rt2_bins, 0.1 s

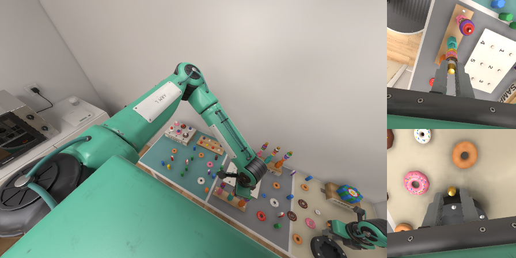R 455 -486 35, 1 0 -100, 4 -100 0, 27. L 382 -43 173, 1 0 -100, 98 21 1, 13. Base. Camera 124 36 792, 58 33 -75, 49 -87 0

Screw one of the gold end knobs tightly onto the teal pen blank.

0 128 128 128 128 128 128 192 128 128 128 128 128 112 236 128 128 128
